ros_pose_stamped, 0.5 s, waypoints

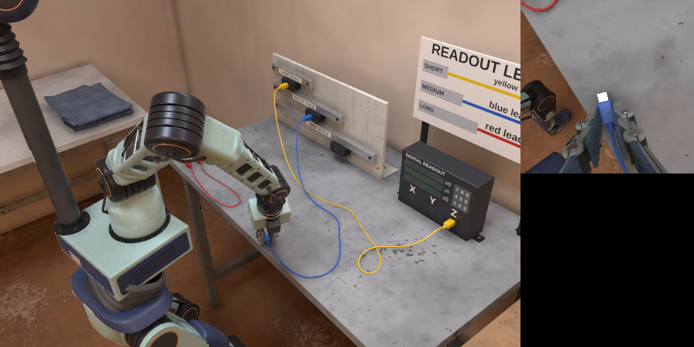R 300 -159 27, 22 35 -91, 84 -54 0, 16. Base. Camera -382 -889 919, 56 60 -56, 69 -72 -8
pose: {position: {x: 0.2996, y: -0.1593, z: 0.0269}, orientation: {x: -0.857, y: -0.469, z: -0.188, w: 0.104}}
gripper: {position: 0.0162}
base: {forward: 0.0000, left: 0.0000, turn_left: 0.000}

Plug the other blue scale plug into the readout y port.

pose: {position: {x: 0.3203, y: -0.1810, z: 0.0869}, orientation: {x: -0.895, y: -0.390, z: -0.201, w: 0.085}}
gripper: {position: 0.0003}
base: {forward: -0.0002, left: 0.0000, turn_left: 0.000}
